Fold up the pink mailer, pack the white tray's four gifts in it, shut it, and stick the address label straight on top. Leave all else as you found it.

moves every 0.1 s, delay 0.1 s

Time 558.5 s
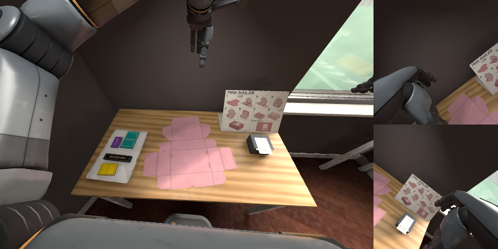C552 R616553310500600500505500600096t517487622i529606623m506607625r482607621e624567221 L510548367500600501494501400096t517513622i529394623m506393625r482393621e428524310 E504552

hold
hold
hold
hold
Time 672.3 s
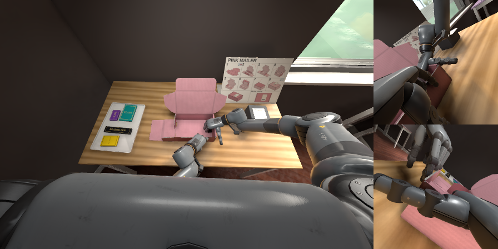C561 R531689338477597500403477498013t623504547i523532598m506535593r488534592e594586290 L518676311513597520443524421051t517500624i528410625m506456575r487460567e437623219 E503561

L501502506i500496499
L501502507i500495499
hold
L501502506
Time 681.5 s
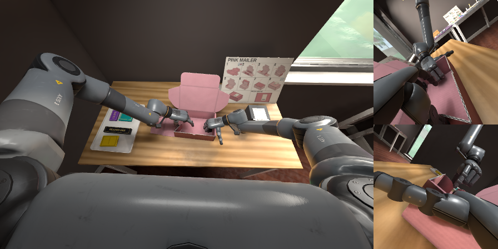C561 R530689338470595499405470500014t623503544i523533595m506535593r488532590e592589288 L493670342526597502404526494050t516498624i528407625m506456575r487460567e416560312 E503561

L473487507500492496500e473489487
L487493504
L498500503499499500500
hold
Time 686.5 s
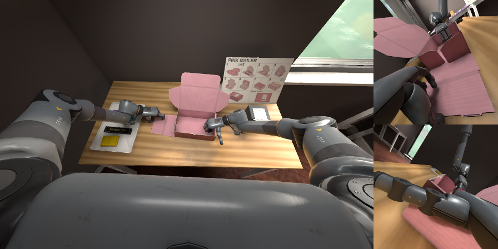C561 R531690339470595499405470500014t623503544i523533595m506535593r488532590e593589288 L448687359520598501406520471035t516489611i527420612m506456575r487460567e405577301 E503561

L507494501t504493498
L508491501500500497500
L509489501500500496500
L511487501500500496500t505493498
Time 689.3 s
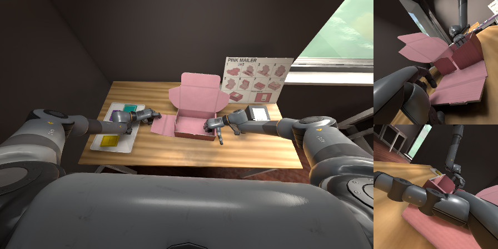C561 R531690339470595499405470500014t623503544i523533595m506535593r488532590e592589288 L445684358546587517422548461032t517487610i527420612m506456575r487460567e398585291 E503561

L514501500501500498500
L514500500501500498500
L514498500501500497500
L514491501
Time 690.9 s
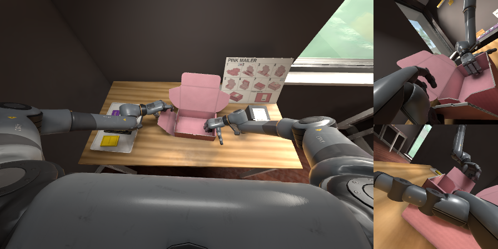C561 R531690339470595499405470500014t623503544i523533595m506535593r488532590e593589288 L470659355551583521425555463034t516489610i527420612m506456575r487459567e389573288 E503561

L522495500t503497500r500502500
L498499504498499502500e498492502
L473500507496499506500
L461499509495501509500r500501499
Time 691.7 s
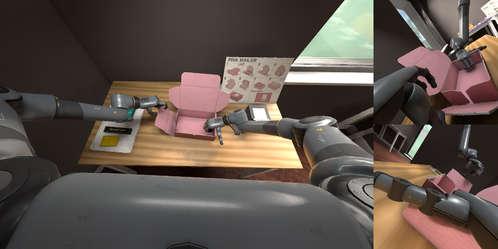C561 R531689339470595499405470500014t623503545i523532595m506535593r488532590e593589288 L459654356538592512414539466031t519486610i527420612m506456575r487461566e387560291 E503561

L500492498499518508500
L500493497499518507500t499501500
L501493497499518507500
L502492497499518507500e513490512
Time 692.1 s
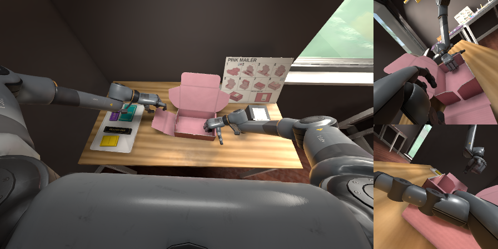C561 R531689339470595499405470500014t623503545i523532595m506535593r488532590e593589288 L457650353528596503405529489032t517487610i527420612m506456575r487460567e392551298 E503561

L502492498500517507500e508496507
L501497500500511505500e503499503
hold
L501501503499501500500
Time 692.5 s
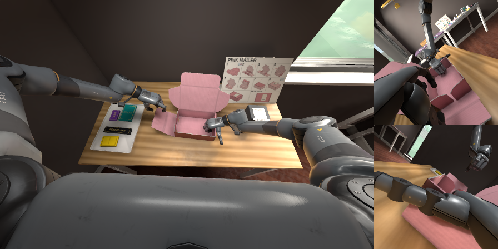C561 R531689339470595499405470500014t623503545i523532595m506535593r488532590e592589288 L457648351520598499402520508033t517487610i527420612m506456575r487460567e395548301 E503561

hold
hold
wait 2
L502502503
hold
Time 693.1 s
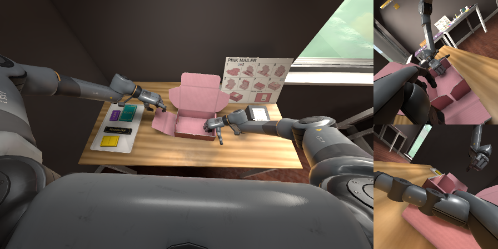C561 R531690339470595499405470500014t623503545i523532595m506535593r488532590e592589288 L457648351520598498403521509033t517487610i527420612m506456575r487460567e396548301 E503561

hold
hold
Lt512506506i499506503m500504502r500502504
Lt512511505
Lt513511504i499510498m500503502r500502503
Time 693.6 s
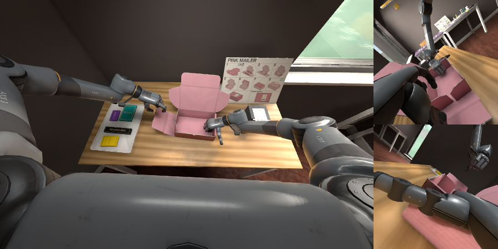C561 R531690339470595499405470500014t623503545i523532595m506535593r488532590e592589288 L457648351521598498403521509034t523491614i527423614m506459576r487461569e396548301 E503561

Lt514509501i499512496m500502503r500502503
Lt514507501i499511496m500502503r500502503
Lt515505500i499509498m500502503r500502504
Lt515505499i499509498m500502504r500502504
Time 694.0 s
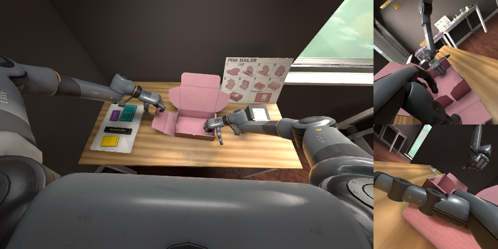C561 R531690339470595499405470500014t623503545i523532595m506535593r488532590e592589288 L457648351521598498403521509037t541503616i525437610m506462580r487464573e396548301 E503561

Lt515504498i499508498m500502504r500502504
Lt515504496i499508497m500501504r500501504
Lt515504495i499508497m500501504r500501504
Lt515504494i499508497m500501504r500501504
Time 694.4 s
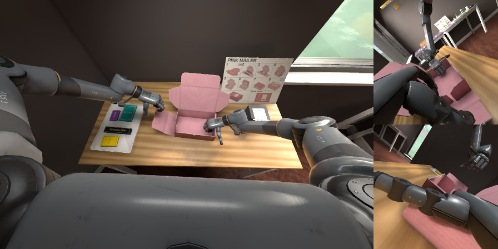C561 R531690339470595499405470500014t623503545i523532595m506535593r488532590e592589288 L457648351521598498403521509036t561508613i524447607m506464585r488466579e396548301 E503561

Lt515503493i500508496m500501504r500501504
L499504503t514503492i499508496m500501504r500501504
L487516503499501500500t514502490i500508495m500501504r500501504
L473530504499502500500t513502489i499507495m500500504r500501504
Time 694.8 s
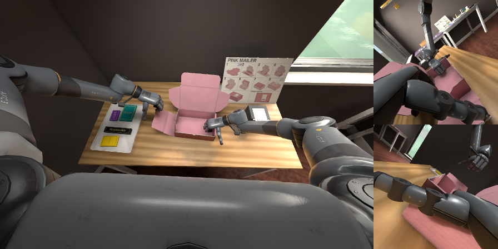C561 R531690339470595499405470500014t623503545i523532595m506535593r488532590e592589288 L457649351521598498403521509035t580513604i524458602m506465591r488467584e396549301 E503561

L466538504500502500500t512501488i499507495r500501504e499530497
L466539504500502500500t512499488i500506495m500500501r500500504e500533495
L472541503t512497489i500504497r500500502e506535499
L481542503500501500500t511495490
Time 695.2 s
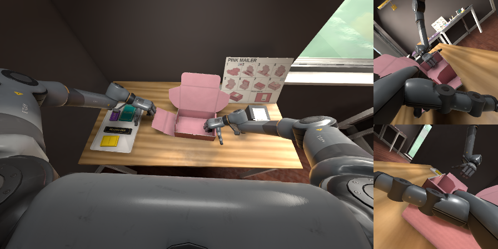C561 R531689339470595499405470500014t623503545i523532595m506535593r488532590e593589288 L442664352521598497403521512031t597513589i523466596m506465594r488468589e396560300 E503561

L493543502t510495488
L503540501t509496487
L515529500t509495487
L529519498t508494487m500494506
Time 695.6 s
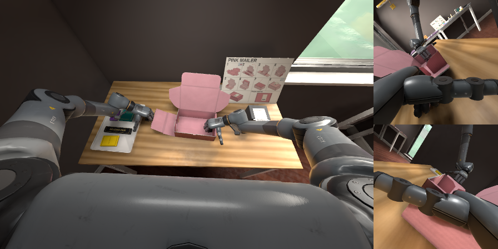C561 R532689339470595500405470500014t623503545i523532595m506535593r488532590e593589288 L439680352522597498403522512022t610507574i523467595m506469590r488468590e402575300 E503561

L533510498t507494487m500493506
L533504499500501502500t507494486m500493506
L529499500t506494486
L526497499t504495489m500500501
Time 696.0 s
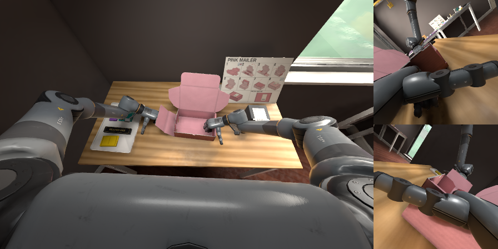C561 R530689339470595499405470500014t623503545i523532595m506535593r488532590e592589288 L451683350521598497403521513019t620500556i523467595m506461597r488468590e405578301 E503561

L523490500m500506496
L521485500m500507494
L521481500m500507493e497480506
L521481500m500506493
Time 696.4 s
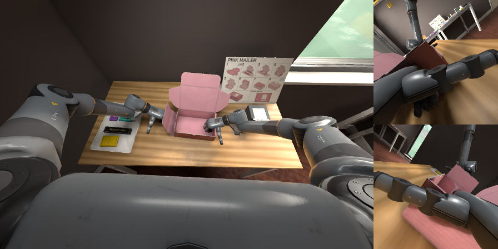C561 R531689339470595499405470500014t623503545i523532595m506535593r488532590e593589288 L460679349521598497403521513013t623496548i523467595m506465595r488468590e405574303 E503561

L522482499499500498500m500503496
L523484498499500496500m500498501
L524487498499500494500m500494505
L525489498498500494500m500494506
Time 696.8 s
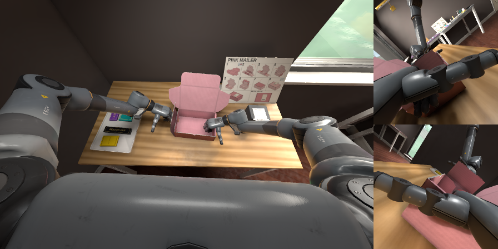C561 R531689339470595499405470500014t623503545i523532595m506535593r488532590e593589288 L470670347524597497404525513011t623496548i523467595m506469589r488468590e404568304 E503561

L527492499498500494500m500494506
L528496500499500493500m500493507
L528501499499500493500
L528504498499500494500m500498503
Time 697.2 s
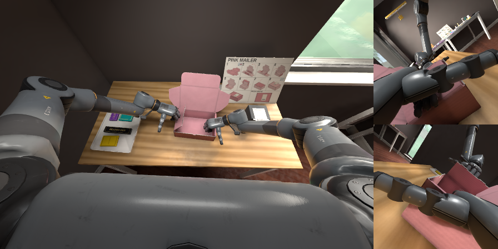C561 R531689339470595499405470500014t623503545i523532595m506535593r488532590e593589288 L481666346534594496407534512014t623496548i523467595m506462597r488468590e405569305 E503561

L527507498499500495500m500502499
L525511499499500496500m500505497
L519515500499500497500m500506496
L514517501499500497500m500505497
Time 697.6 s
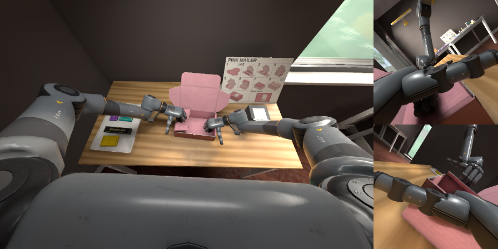C561 R531689339470595499405470500014t623503545i523532595m506535593r488532590e593589288 L492668344541591495410541512012t623496548i523467595m506467592r488468590e409575305 E503561

L508518501m500501500
L504519502500500499500i500499502m500497503
L501521502i500498506m500496503
L498522503i500497506
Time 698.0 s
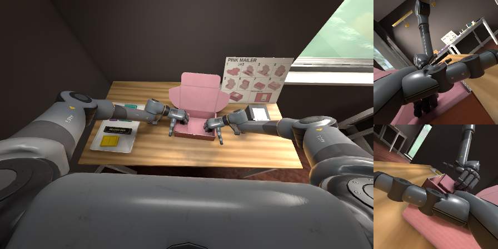C561 R531689339470595499405470500014t623503545i523532595m506535593r488532590e592589288 L495674344543590494411544512011t623496548i523468593m506468593r488468590e414582305 E503561

L495522503i500497506
L495520503m500499500
L496515503i500501500
Li500502497r500501501
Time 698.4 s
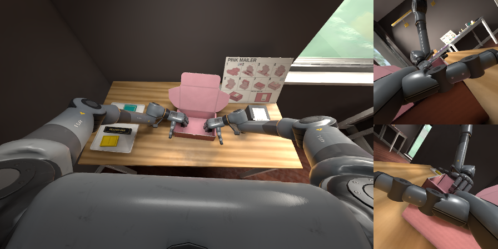C561 R531689339470595499405470500014t623503545i523532595m506535593r488532590e592589288 L494681344544590494411544512014t623496547i523465600m506466594r488467589e418588303 E503561

Lt500498502i500502496r500501502
Lt500497503r500502502
Lt500498503
L496507503499499501500r500502499
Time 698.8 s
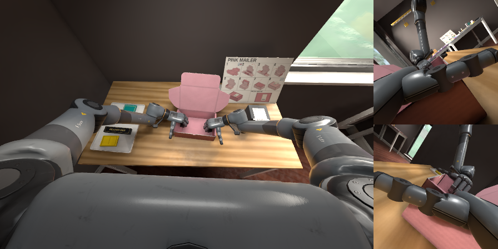C561 R531689339470595499405470500014t623503545i523532595m506535593r488532590e592589288 L494682344543590494411544512011t623494548i523467596m506465594r488468592e418588303 E503561

L494511503500499502500t499500503r500502497
L494513503500499502500r500501495
L494512503500500502500
L493513504500499503500t500499500r500501500
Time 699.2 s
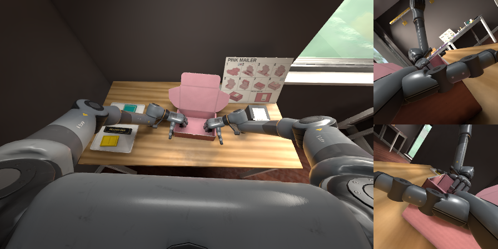C561 R531689339470595499405470500014t623503545i523532595m506535593r488532590e592589289 L492684344541591494410542513011t623493549i523467596m506465594r488467589e419589303 E503561

Rt499500502 L493514504500498503500r500502502
L493515504499498503500t500498500i500501499r500504501
L493517503499499503500t500499502i500503497r501506499
Rt500500501 Lt499501504i500504496
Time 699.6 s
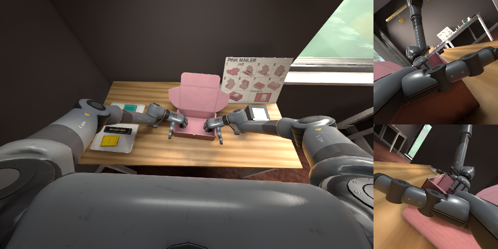C561 R531689339470595499405470500014t622503546i523532595m506535593r488532590e592589289 L492685345538592494409538514010t623492546i523466597m506465594r488466591e420589304 E503561

R500517497t500499501 Lt498501507i499506494m500501500r501507498
Rt500500502 Lt499499504i500502498r500503497
R500518497 L493515504499497500500t499500505i500504497r500503496
Lt498501506i499505496r500504494
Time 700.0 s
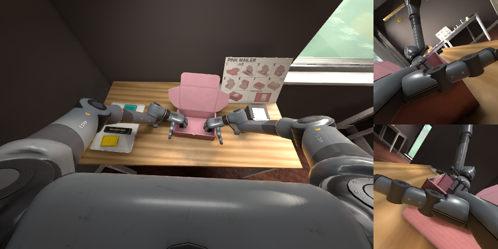C561 R530689340470595499405470500015t622502547i523532595m506535593r488532590e591589290 L492686345537593494408537515010t623492547i523466596m506465594r488466591e420589304 E503561

Lt498502507i500506495m500500499r500506493
Lt497503507i499507495
hold
hold
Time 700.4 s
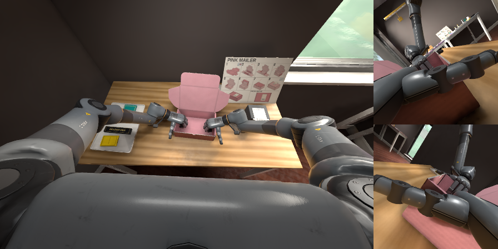C561 R530689340470595499405470500015t622502548i523532595m506535593r488532590e591589290 L492686345537593494408537514011t622494550i523467596m506465593r488467591e420589304 E503561

L493517504
hold
L493518503
hold
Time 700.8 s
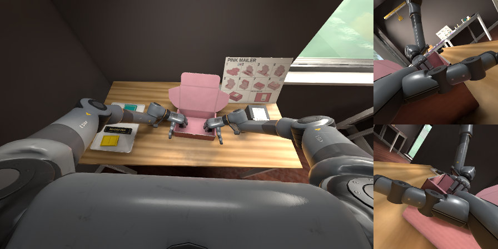C561 R531689340470595499405470500015t622502548i523532595m506535593r488532590e591589290 L492686345536593494408537513011t621494550i523469595m506465593r488468590e421589305 E503561

hold
hold
L493518503
hold
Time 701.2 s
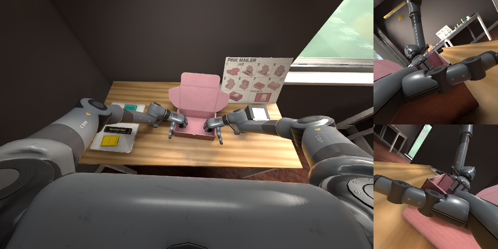C561 R530689340470595499405470500015t622502548i523532595m506535593r488532590e591589290 L492686345536593494408536513011t621494550i523469595m506465593r488468589e421589305 E503561

L494519503
hold
L494518503
Lt501497497i500497501m500500501r500500501
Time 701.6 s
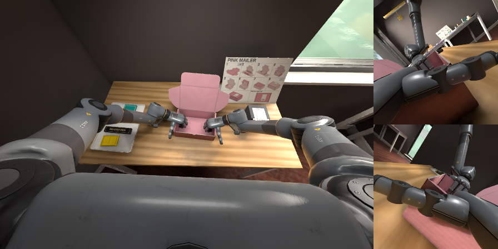C561 R531689340470595499405470500015t622502548i523532595m506535593r488532590e591590290 L492686345536593494408536513011t621494550i523469595m506465593r488468589e421589305 E503561

Lt501496496i500496502r500500502
Lt501496496i500495502r500500503
Lt500499502r500503501
L498512502500498497500t498502508i500501500m500501499r500506498
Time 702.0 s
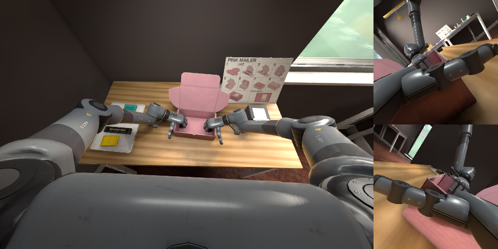C561 R531689339470595499405470500015t622502548i523532595m506535593r488532590e592589289 L491687345536593494408536513009t623490542i523465596m506465594r488465593e421589304 E503561

L499511502500498495500t497504511i500503499r500507495
L500511501499499495500r500503494
L500511501499499496500r500504493
L501510502500498496500i500501499r500504492
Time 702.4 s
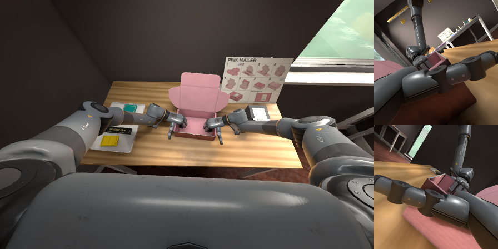C561 R531689339470595499405470500015t622502548i523532595m506535593r488532590e592589289 L492687345540592494409540513011t621494550i523467596m506465594r488466593e422591303 E503561

L501509502i500502499r500506490
R500517496 L500510502499498499500
hold
hold
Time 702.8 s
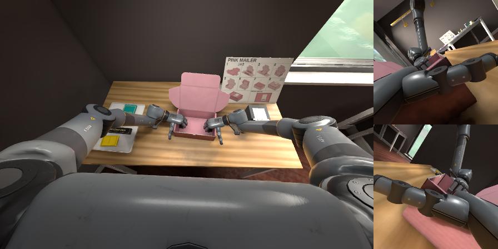C561 R531689339470595499405470500015t622502548i523532595m506535593r488532590e592589289 L492687345544590493411544513011t621495552i523468595m506466593r488467590e423593302 E503561

hold
L499513502
L499515502
L499517502
L499518502
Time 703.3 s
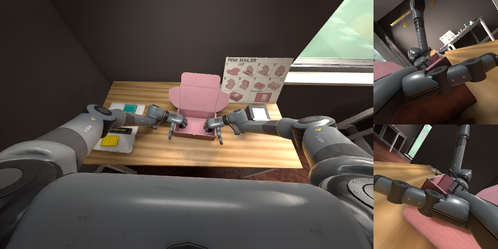C561 R531689339470595499405470500015t622502548i523532595m506535593r488532590e592589289 L492687345544590494411544513011t621495552i523468595m506466593r488467590e423594302 E503561

R500518497
L499518501
R500519497 Li500499500r500502500
Li500498500
Lr500504499
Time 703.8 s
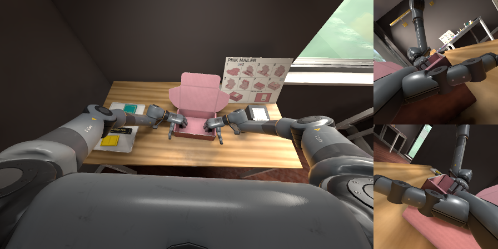C561 R531690340470595499405470500015t622502548i523532595m506535593r488532590e592590290 L492687346543590494411544513012t621495552i523468595m506466593r488467590e424594302 E503561

L500518501r500505497
Li500501500r500506495
Lr500506493
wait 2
L498515499
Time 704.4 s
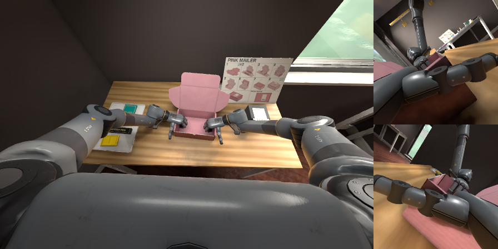C561 R531689340470595499405470500015t622502548i523532595m506535593r488532590e592590290 L492687346543590495411543514012t621495552i523467595m506466593r488467592e423594303 E503561

L497512498498498500500
L496509497498497500500
L495505497498497500500
R501517496 L495502497498497500500
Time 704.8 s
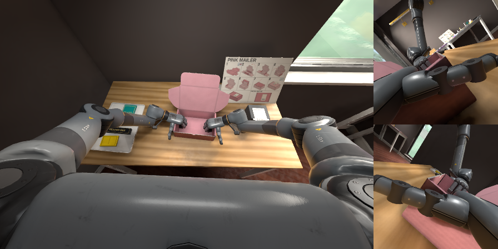C561 R530689339470595499405470500015t622502548i523532595m506535593r488532590e592589289 L492687344543590494411543513012t620495552i523467595m506466593r488467592e421592302 E503561

R501517496 L494500499499497501500r500501497
L494500501499497503500r500500495
L494501502499498504500
L493503503500498504500i500501499m500499500r500502493
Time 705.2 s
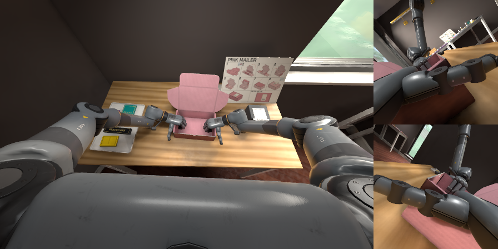C561 R530689339470595499405470499015t622502548i523532595m506535593r488532590e592589288 L490686342542591494410542511012t620495553i523467596m506466593r488467592e418590301 E503561

L492504503501498505500t501499501i500502498r500505492
L492504504501499505500t501498501i500503497r500506493
L491504504500499505500
hold
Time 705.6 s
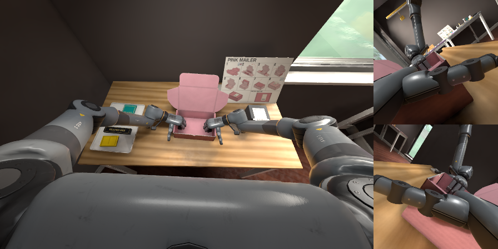C561 R530689339470595499405470499015t622502548i523532595m506535593r488532590e592589288 L489687342537593494408537511011t621494554i523467596m506465593r488466590e416588302 E503561

hold
Li500500499m500501500r500503499
Lr500504499
Lr500505498
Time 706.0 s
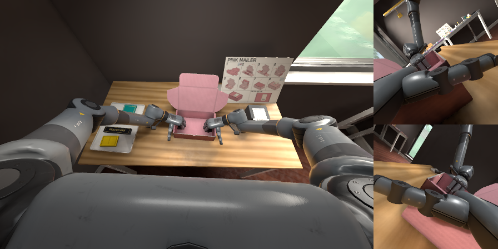C561 R530689339470595499405470499015t622502548i523532595m506535593r488532590e592589288 L489687342534594494407535511010t621492554i523467596m506465593r488467591e416588302 E503561

L493504504500498502500i500501498r500506496
L492505504500498504500i500502497r500506493
Li500503497r500506491
Li500504497r500506490
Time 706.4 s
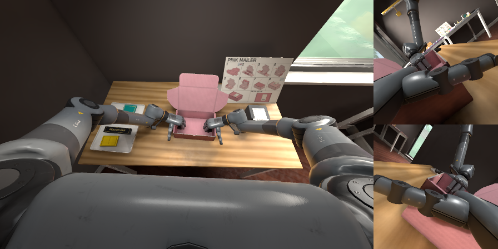C561 R530689339470595499405470499015t622502548i523532595m506535593r488532590e592589289 L488687342532595495406532511010t621492554i523467595m506466593r488467593e416586303 E503561

Li500504497r500506490
hold
L494503505500499500500i500501499r500504491
Li500499501r500503492
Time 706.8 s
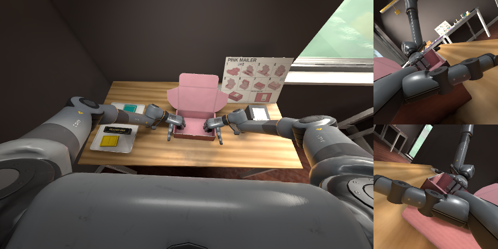C561 R530689339470595499405470499015t622502548i523532595m506535593r488532590e592589289 L488687342531595495406532511008t621492554i523469594m506466593r488469590e416586303 E503561

Li500498502
L500502503500500500500i500496503r500502494
Li500498502r500502495
L499501503i500500499r500502498
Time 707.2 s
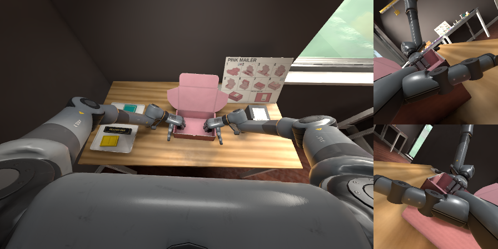C561 R530689339470595499405470499015t622502548i523532595m506535593r488532590e592589289 L488687342531595494406532512009t621492554i523467596m506466593r488469587e417587303 E503561

Li500501499r500501502
Li500501499r500500504
R501519496 L498502504r500499505
R501525496 L498504506500499502500r500498505
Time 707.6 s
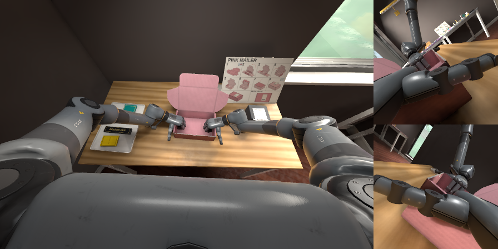C561 R530689339470595499405470499015t622502548i523532595m506535593r488532590e592589289 L489687342531595494406532512010t621493554i523467595m506466593r488469588e417587303 E503561

R500530496498502504500 L497504508501499504500r500498503
R501502503499500500500t500501501 L501502503499500500500r500499499
R502503503 Li500502499r500501497
Lr500501497
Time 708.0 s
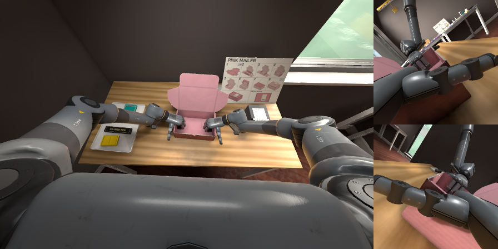C561 R531689339473596499404473499015t622502548i523533595m506535593r488532590e593588290 L488687343530595496405530512010t621493554i523467596m506465594r488467593e417586304 E503561

Lr500501498
Li500499500
R498504498
R499504499500500502500 L501504501i500499500
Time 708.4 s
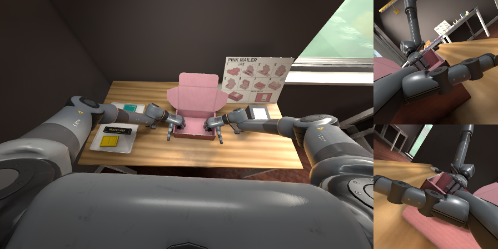C561 R531689339471596499404471499015t622502548i523533595m506535593r488532590e592588288 L488687342530595495406531511009t621493554i523468595m506466594r488468590e416586303 E503561

L501507501
L500508500
L500510500500500500500
L500512500
